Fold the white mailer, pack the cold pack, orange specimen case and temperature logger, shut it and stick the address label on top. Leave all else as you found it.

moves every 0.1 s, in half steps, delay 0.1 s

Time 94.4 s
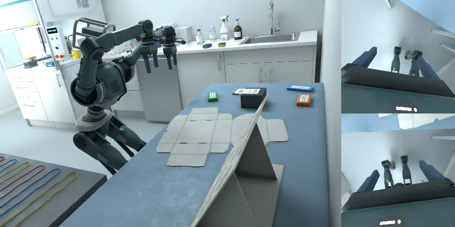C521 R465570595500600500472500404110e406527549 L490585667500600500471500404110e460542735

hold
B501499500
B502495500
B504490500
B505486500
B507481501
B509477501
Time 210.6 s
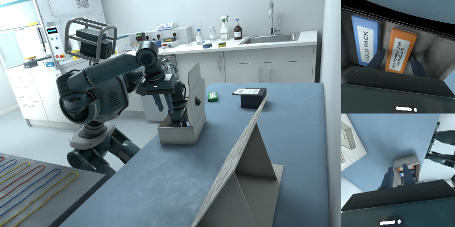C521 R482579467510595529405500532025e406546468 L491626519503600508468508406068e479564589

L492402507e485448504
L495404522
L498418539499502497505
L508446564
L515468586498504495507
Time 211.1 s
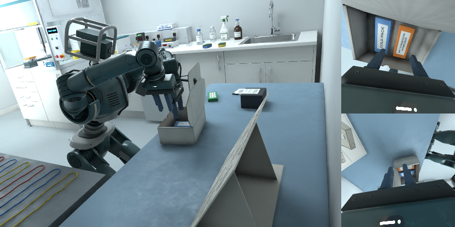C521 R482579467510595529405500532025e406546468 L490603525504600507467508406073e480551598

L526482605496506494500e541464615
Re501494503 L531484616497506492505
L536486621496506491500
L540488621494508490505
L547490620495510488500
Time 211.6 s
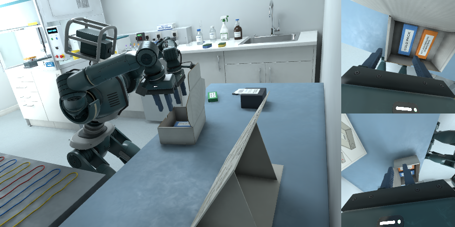C521 R482579467510595529405500532025e406546468 L498598553512599503463507407087e488545631

L553492614495512488505e502506626
L561496611493512487500e494514624
L569498608491512487503e488526622
R500500500 L579504602490512484500e485536614
L587506595490512484500e481540600
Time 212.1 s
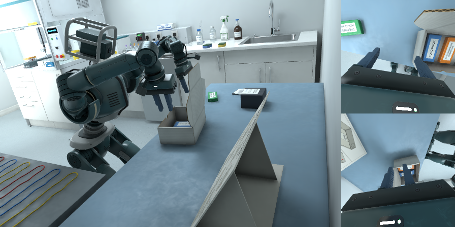C521 R482579467510595529405500532025e406546468 L511596580522597495455505411096e488548657

L592508589489512486500e480542584
L597512582488512487500
L603516576490512488500
L605518573491510487500
L605522571490508488500
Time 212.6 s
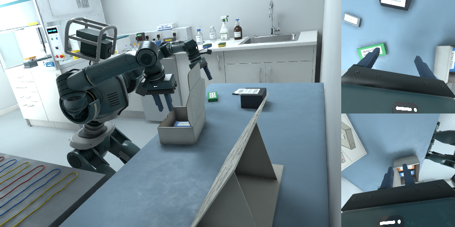C521 R482579467510595529405500532025e406546468 L538599604533592481445503417096e483562680

L604524570492508489500e495528520
L605528573492508489500e499524511
L600532568491508491500e507522499
L594538567493506492500
L587540559495506493500
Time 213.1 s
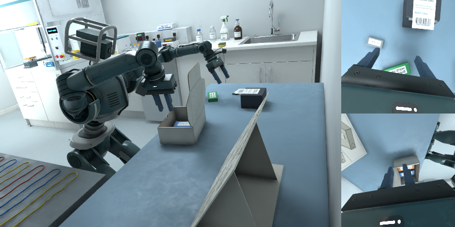C521 R482579467510595529405501532025e406546468 L565607622539587471439500421096e483569681

L579540553496506496500
L569538546496504496500
L542526528
hold
L501498498
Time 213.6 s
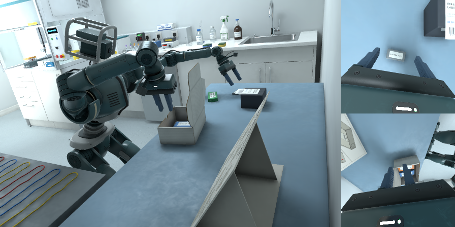C521 R482579467510595529405500532025e406546468 L581615633541585466436500423096e488574676

hold
L501504498500500500497
L504526497
L507550495500500500496
L506558496
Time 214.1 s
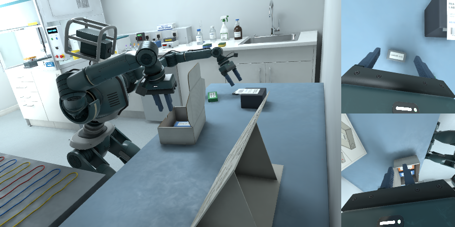C521 R482579467510595529405501532025e406546468 L581617633541585466436500423093e488574676

L504552496500498500495
L503542499e501512498
L501534498e501508498
L500520500e497504501
hold
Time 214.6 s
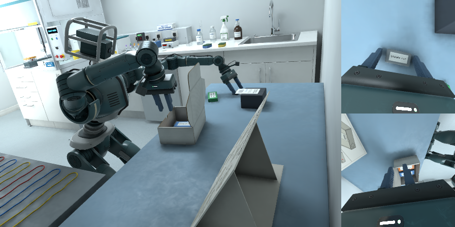C521 R482579467510595529405500532025e406546468 L583630632541585467437500422084e489579675

L500500500
L500500500500500500495
hold
L500500500500500500495
L499500502500500500495
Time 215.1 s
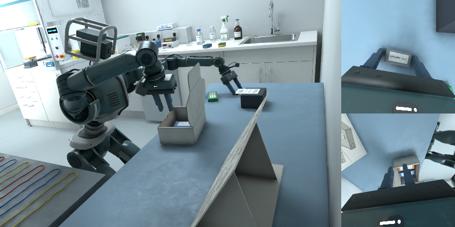C521 R482579467510595529405500532025e406546468 L583630632541585467437500422076e489579675

L500500500500500500495
L500500500500500500495
L500500500500500500495
hold
L500498500
L500486500500500500495
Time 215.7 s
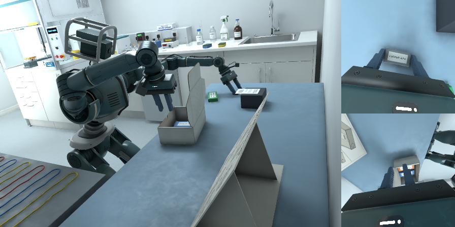C521 R482579467510595529405500532025e406546468 L582630632541585467437500422069e489579675

L500468500
L500450500
L501438498
L501434498
L501438498
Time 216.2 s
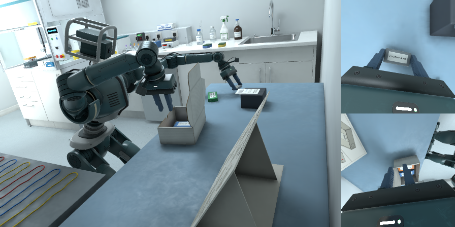C521 R482579467510595529405500532025e406546468 L583620632541585467437500422069e489575675

L500458500
hold
hold
hold
hold
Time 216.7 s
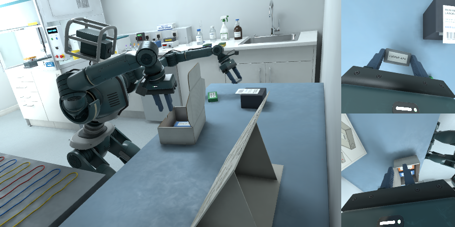C521 R482579467510595529405500532025e406546468 L583613632541585467437500422069e489573674

L472486479e486484520
L442470455500496500500
L417462438500494500500
L409470432499494502500
L403478426499494502500
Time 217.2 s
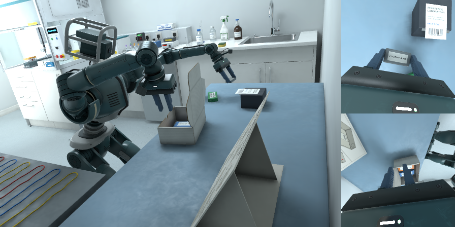C521 R482579467510595529405500532025e406546468 L570607623543585468439501420069e484570680

L399482425499492502500e482482518
L397484424499492502500e489480508
L395488425499492502500e497480496
L397492424499490502500e504480487
L399492420500490500500e511472474
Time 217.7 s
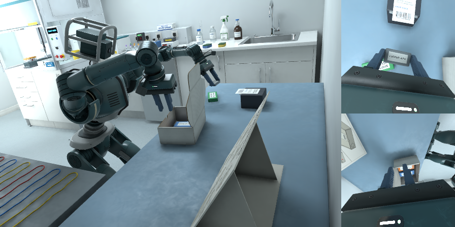C521 R482579467510595529405500532025e406546468 L543603604545585471446500416069e480565684

L402492415500490500500e518468460
L405492412500490500500e522460442
L412492409499488502500
L417492402499488502500
L427492396499490502500
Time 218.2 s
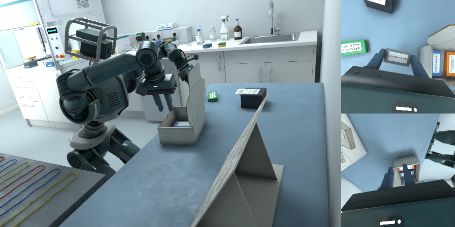C521 R482579467510595529405500532025e406546468 L516601579548585476455500411069e487554667

L436494392500490500500e518456379
L443496386500490500500e510458369
L447496382500490500500e501468364
L455498379499492502500e494482365
L462502380498494499500e485492369
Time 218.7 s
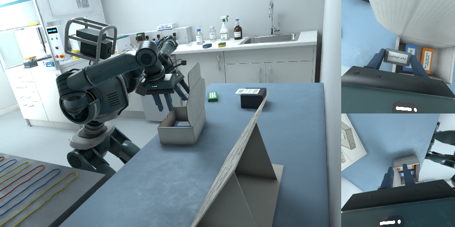C521 R482579467510595529405500532025e406546468 L502600549549585481464501407069e489545633

L464508381498494499500e478500375
L467512387e472508383
L471516398500496500500
L474516413
L485512445
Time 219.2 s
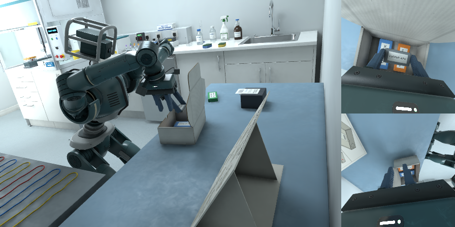C521 R482579467510595529405500532025e406546468 L494603524550585484468501405069e483546608

L496504480498500499500
L503500499
hold
L503502499
L512516495
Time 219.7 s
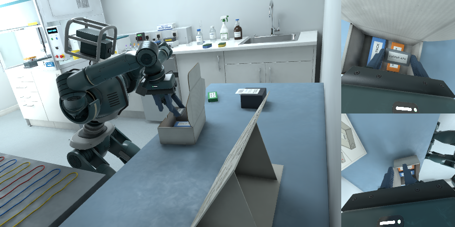C521 R482579467510595529405500532025e406546468 L493604519550585483468500405069e481549601

L521536490
L519556489
L512568495e506528487
L504564500
L500558500
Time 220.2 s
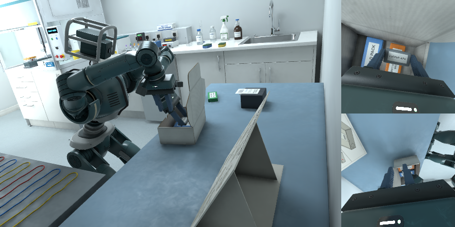C521 R482579467510595529405500532025e406546468 L496616517550585483468500405069e482554599

L500544500
L500534500500500500513
L500518500
hold
hold
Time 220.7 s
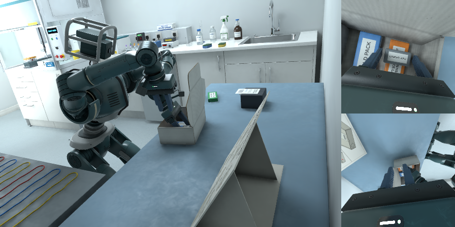C521 R482579467510595529405500532025e406546468 L496625517550585483468500405082e483559598

hold
hold
L500474500
L497446501
L494418504e489456513
L493408510500502500490e487448521
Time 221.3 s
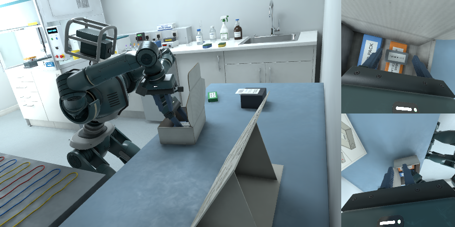C521 R482579467510595529405500532025e406546468 L496618517550585483468500405082e483557599

L501414530500510500500
L511432555500522500476
L525444580499536497500
L531448594497550496476
L536448598497562496500
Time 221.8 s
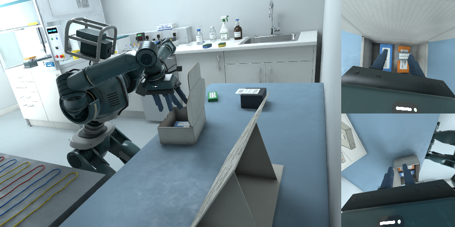C521 R482579467510595529405500532025e406546468 L499597533546584470446500416047e488546623

L537450597497568496479e523524664
L537454592496574498500e510538650
L537452592495578497500
L538452589495578497500
R506498505 L541456583495578497500
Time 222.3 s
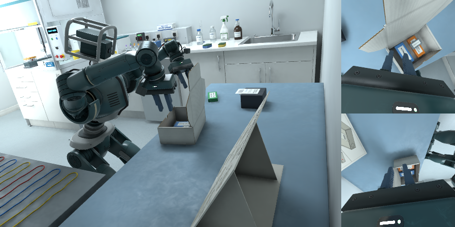C521 R482579467510595529405500532025e406546468 L509584557519581444406499467026e491557661

R536484527 L550466570495580497500
R570474553 L562478556494578499500
R583484571 L580496533496566500500
R572504570 L581512512496550498500e524510434
R543508544 L552512499498528499500
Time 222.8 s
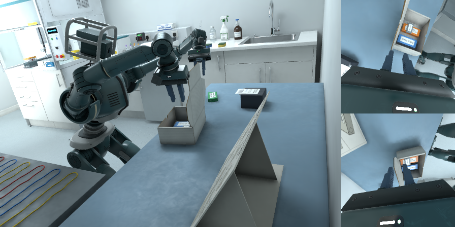C521 R497576480510595529405500532025e421544478 L526579569482578440404499527026e494566658

R517504520
L501500498501502498500
hold
hold
hold
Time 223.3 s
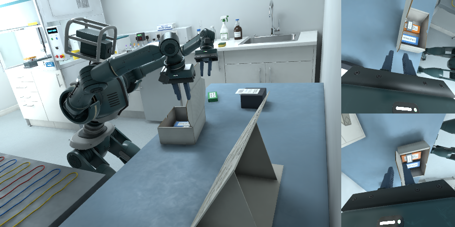C521 R499576483510595529405500532025e422544479 L528580569480578440405500532026e495566655

hold
R499498497
hold
hold
hold
R501514503502500501497 L494514490500500500497
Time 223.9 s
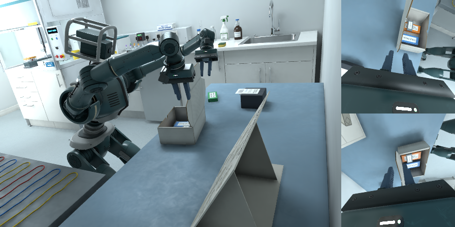C521 R499576482510595529405500532025e422544479 L528580569480578440405500532026e495566655

R503528508 L491528478
R504536509500500500497 L489538472500500500497
R506536510e496504494 L489538472
R504536509499500502497e498504495 L491538473500500500497
R504532509e500506496 L492534476
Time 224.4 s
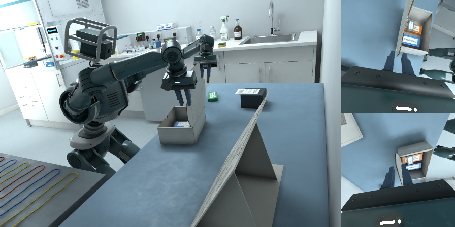C521 R500584484510595529405500532016e422546477 L526587563480578440405500532017e496569654

R502520505500500500497 L495522484500500500497
R501508503 L496508494
R500498500500500500497 L498500499500500500497
L500500500
R500500500500500500497 L502500501500500500497
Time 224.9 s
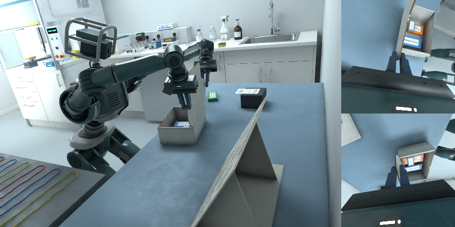C521 R501587485509595529405499532010e422547477 L525591561480578440405500532011e496571653

hold
R500500500500500500497 L500500500500500500497
hold
L500500500
R500500500500504500500 L498500499500496500500
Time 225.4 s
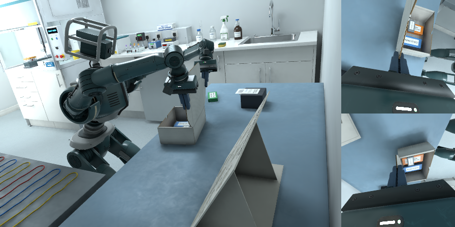C521 R500587485509595529405499532002e422547477 L525591561480578440405500532002e496571653

R493500505501522498500 L488500501500478500500
R485500508501542498507 L479500503500458500507
R480500512501552498500 L472500502500448500500e482484554
R482500513501554498500 L471500499500448500500e480472544
R486500515500554500500 L472500497502448501500
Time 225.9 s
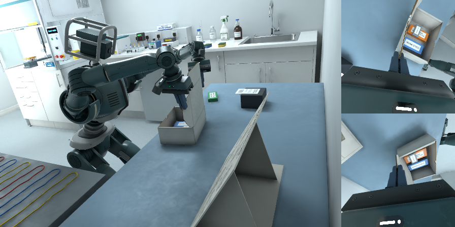C521 R497587487518595525419500558002e414544473 L521591561499578437400500503003e494570662

R487500518500554500500e466488492 L471500495502448501500
R488500519500554500500 L473500491500446500500
R488500519500554500500e476490495 L474500489500446500500
R490500520500554500500e483492498 L476498486501448503500
R492500521500554500500 L477498484501448503500
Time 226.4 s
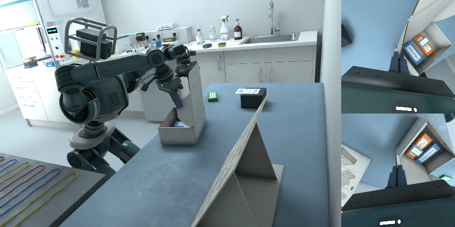C521 R494587491528595514455500589002e405540471 L514591560528577443410500456003e490562666

R494500521500554500500 L478498482500446500500
R498500521500554500500e500486509 L480500481500446500500
R500500522501554498500 L482498478500448500500
R500500522501554498500 L483498476502446501500
R500500522501552498500 L485498477500446500500
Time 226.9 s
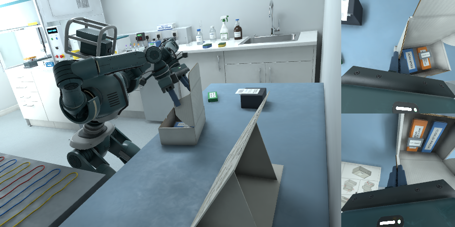C521 R492587497531595497507500600002e404535475 L508591555553578465445500416003e490549648

R500502522501550498500e513488518 L487500478499450497500e488464418
R492506521498538490500e499494506 L483506485495462488500
R483514516496524482500e479496494 L479514494492476476500
R474518512495510479500e465504480 L477520502489490468500
R473522509493502479500e464516473 L479524507489498468500
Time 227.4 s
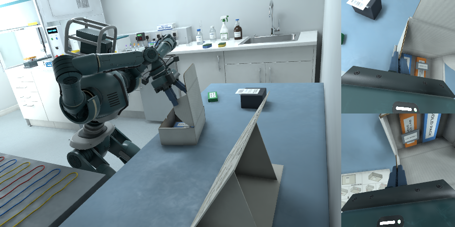C521 R490589502538591486535500594002e403533477 L504593552570569479472500404003e488543635

R474524507493500479500e466518474 L480528508490502466500
R474526507493500479500e471522474 L481530506490500466500
R477530506493500479500e476528472 L483534507489500468500
R479530507492500476500e483528476 L484536505489500468500
R481532506491500478500e489530477 L487538504489500468500
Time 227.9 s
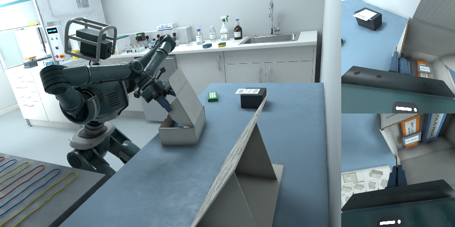C521 R483595504557580480535498594002e394538469 L499599554587540473471499404003e487543627

R483530507493500479500e496534478 L488536505490500470500
R489520504496500487500e499526484 L492526503493500483500
hold
L500508500501500503500
hold
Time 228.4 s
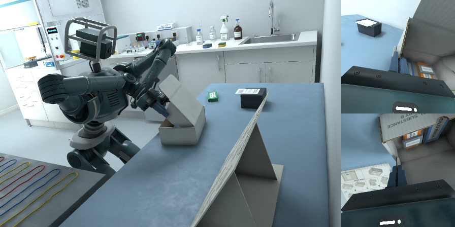C521 R480600505568570477534498594002e392545465 L497604554593521471471498404003e486547615

hold
hold
R500500500501502503513
hold
R502500501499500502500
hold
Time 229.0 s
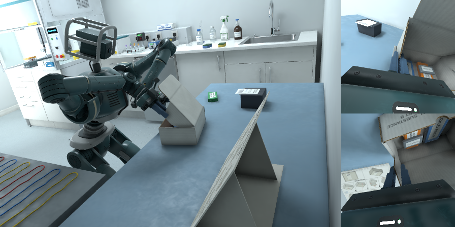C521 R480600505567571477535498594015e393544465 L497604554593521471471498404003e486547615

R492490503502498505500
R476470504506496514500
R464452504508494520500
R458448504506494523500
R462464483502490523500
